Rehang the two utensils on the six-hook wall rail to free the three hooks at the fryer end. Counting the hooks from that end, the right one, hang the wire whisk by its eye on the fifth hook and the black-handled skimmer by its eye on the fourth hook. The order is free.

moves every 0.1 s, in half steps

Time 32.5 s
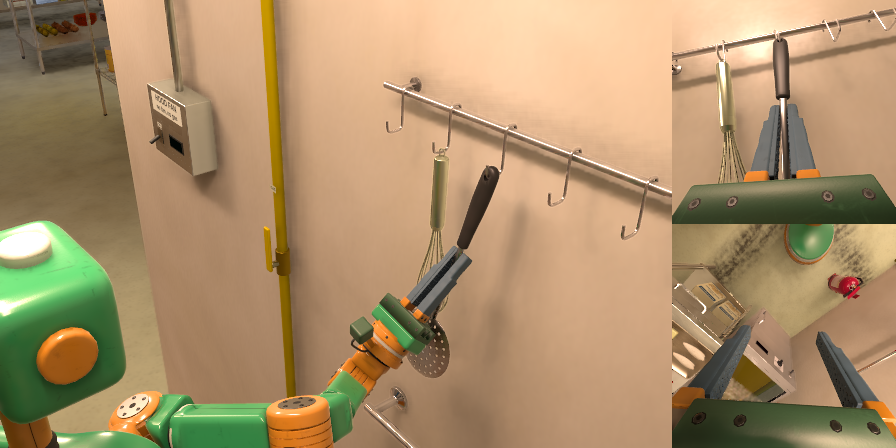C528 R490653320500600500515500599080e445618313 L543629464563428530556515418008e486651402

L526504495494498474500
L527502497495498474500
L529502501501500476500
L526502504502500480500
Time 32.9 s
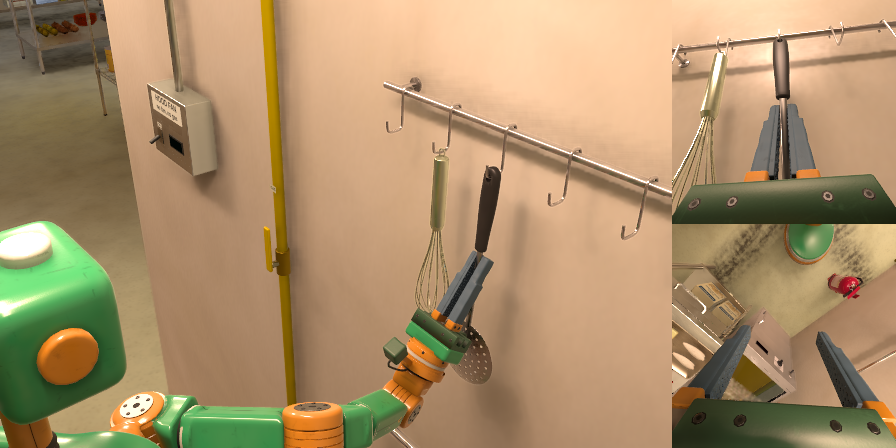C528 R490653320500600500515500599080e445618313 L549629463548419532558503419008e490658408

L512502504502500488500
hold
hold
hold
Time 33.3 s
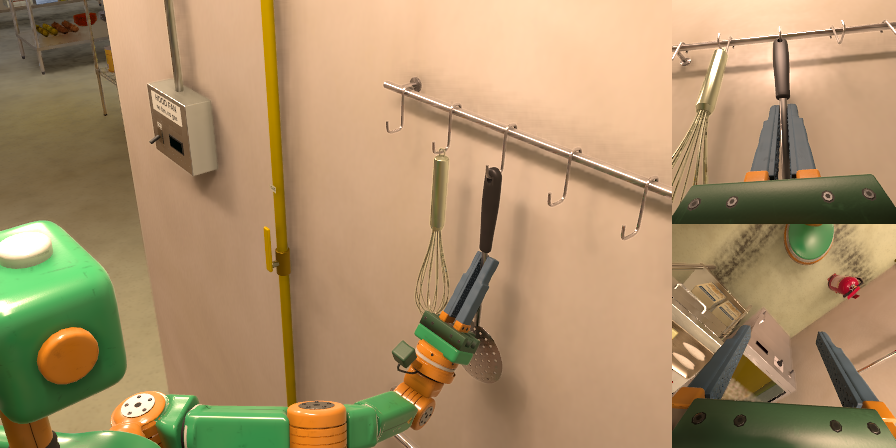C528 R489653320500600500515500599080e445618313 L550630464544416532559500419008e491661412

hold
hold
L497498499500500500540
L496498500500500500540
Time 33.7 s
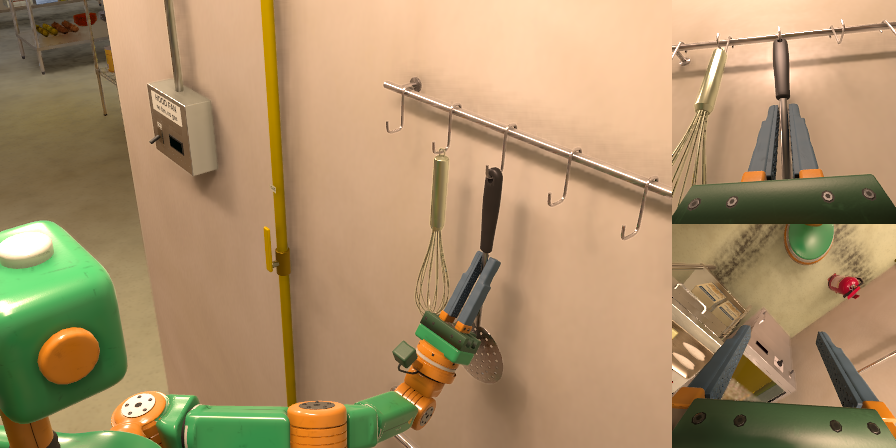C528 R490653320500600500515500599080e445618313 L551630464544416532559500419022e491660412

L496498500502500499539
hold
L496498500500500500500
hold
L497498497
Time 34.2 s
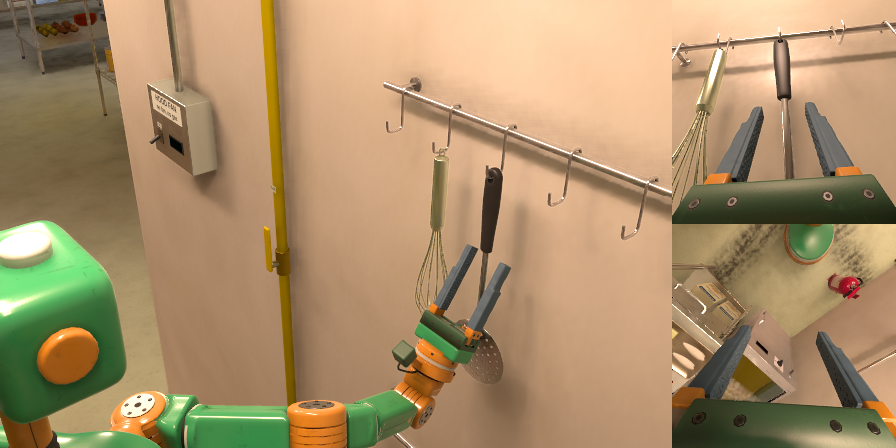C528 R490653320500600500515500599080e445618313 L551630464544416531559501419050e491661412

hold
L489500494
L478504488
L465508478
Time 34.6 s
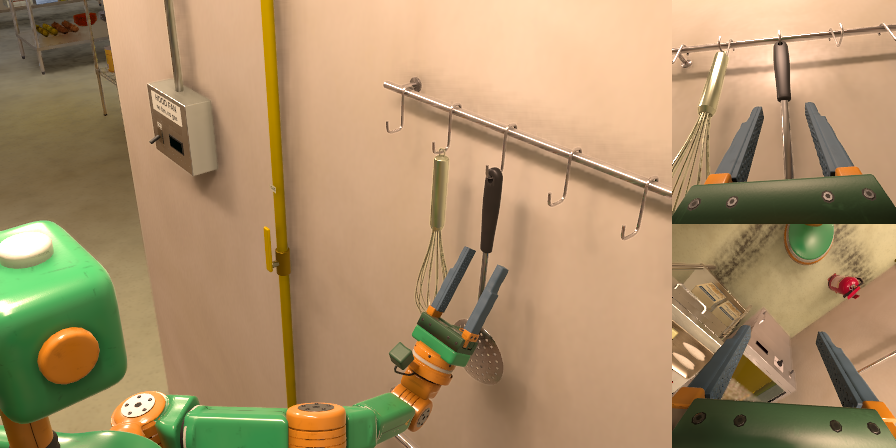C528 R490653320500600500515500599080e445618313 L549630463545416531559501419050e490660410

L452510468
L446512464
L446512464
L452510468
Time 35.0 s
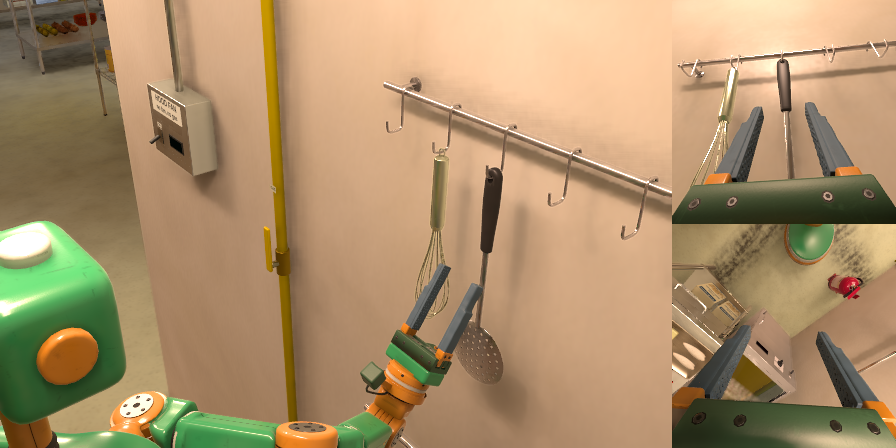C528 R489653320500600500515500599080e445618313 L539633456545417531558501419050e487659400

L465508478
L478504488
hold
hold
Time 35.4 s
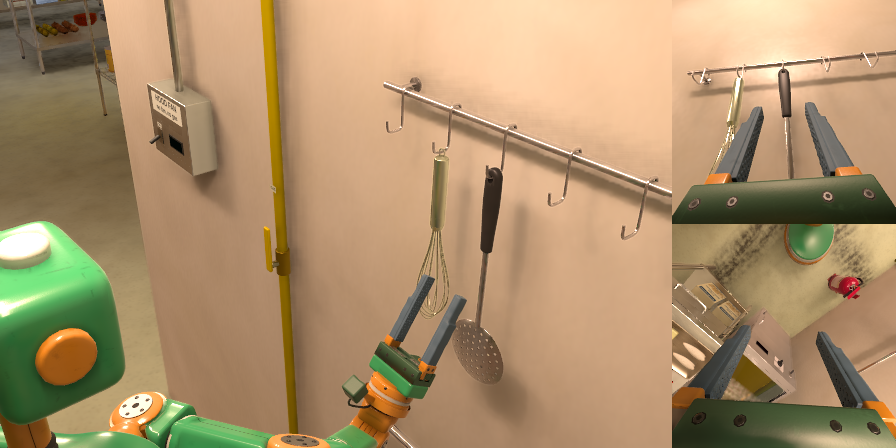C528 R489653320500600500515500599080e445618313 L534634452545416531558501419050e485659396

L496500502
hold
hold
hold
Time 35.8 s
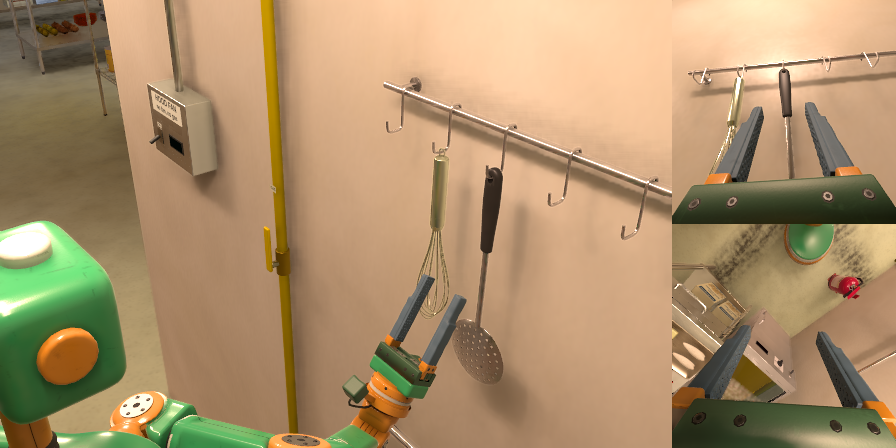C528 R490653320500600500515500599080e445618313 L534634452545416531558501419050e485659396

hold
hold
hold
hold
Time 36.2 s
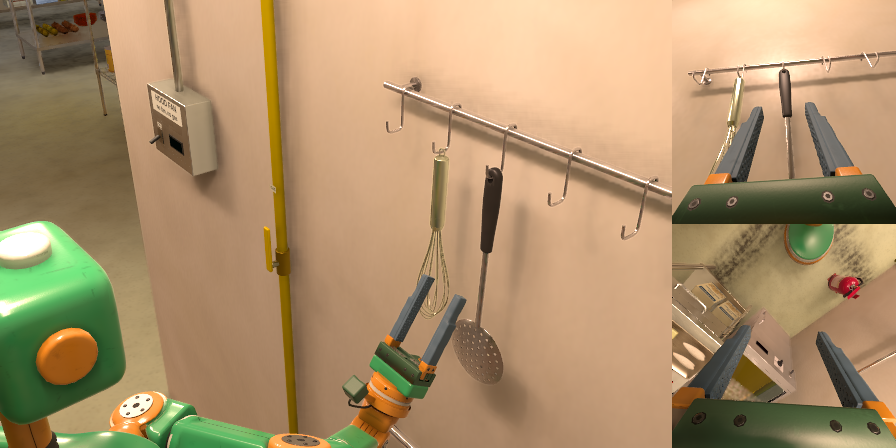C528 R490653320500600500515500599080e445618313 L534634452545416531558501419050e485659396

done
